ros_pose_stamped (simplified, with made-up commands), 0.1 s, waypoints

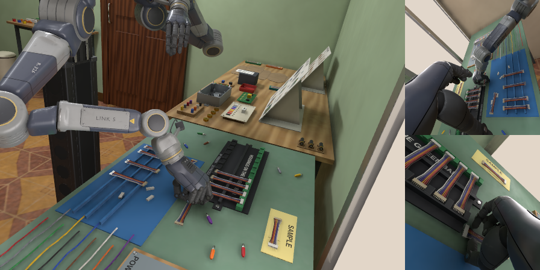R 466 -239 -3, 2 0 -100, 100 -2 2, 9, tips 13 29 107, 18 62 109, 7 45 63, -10 43 56, -22 42 51. L 249 40 319, 10 -24 -97, -37 89 -26, 96, tips 15 12 123, 21 -106 124, 4 -106 125, -13 -107 122, -28 -104 102. Base. Camera 633 -815 490, -25 87 -44, 94 33 12
right_pose: {position: {x: 0.4659, y: -0.2393, z: -0.0032}, orientation: {x: 0.714, y: 0.700, z: 0.007, w: 0.005}}
right_gripper: {position: 0.0093}
right_thumb: {thumb_x: 0.0129, thumb_y: 0.0294, thumb_z: 0.1073}
right_index: {index_x: 0.0177, index_y: 0.0624, index_z: 0.1086}
right_middle: {middle_x: 0.0065, middle_y: 0.0449, middle_z: 0.0633}
right_ring: {ring_x: -0.0100, ring_y: 0.0429, ring_z: 0.0558}
right_little: {little_x: -0.0217, little_y: 0.0418, little_z: 0.0507}
left_pose: {position: {x: 0.2487, y: 0.0397, z: 0.3189}, orientation: {x: -0.195, y: 0.972, z: -0.127, w: 0.024}}
left_gripper: {position: 0.0960}
left_thumb: {thumb_x: 0.0151, thumb_y: 0.0120, thumb_z: 0.1231}
left_index: {index_x: 0.0211, index_y: -0.1057, index_z: 0.1242}
left_middle: {middle_x: 0.0040, middle_y: -0.1062, middle_z: 0.1253}
left_ring: {ring_x: -0.0125, ring_y: -0.1069, ring_z: 0.1215}
left_little: {little_x: -0.0281, little_y: -0.1044, little_z: 0.1022}
base: {forward: 0.0000, left: 0.0000, turn_left: 0.000}

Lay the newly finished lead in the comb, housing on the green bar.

right_pose: {position: {x: 0.4659, y: -0.2391, z: -0.0031}, orientation: {x: 0.713, y: 0.701, z: 0.008, w: 0.007}}
right_gripper: {position: 0.0082}
right_thumb: {thumb_x: 0.0139, thumb_y: 0.0305, thumb_z: 0.1073}
right_index: {index_x: 0.0177, index_y: 0.0628, index_z: 0.1087}
right_middle: {middle_x: 0.0066, middle_y: 0.0445, middle_z: 0.0643}
right_ring: {ring_x: -0.0100, ring_y: 0.0419, ring_z: 0.0577}
right_little: {little_x: -0.0212, little_y: 0.0414, little_z: 0.0516}
left_pose: {position: {x: 0.2484, y: 0.0394, z: 0.3188}, orientation: {x: -0.195, y: 0.972, z: -0.127, w: 0.024}}
base: {forward: 0.0000, left: 0.0001, turn_left: 0.000}
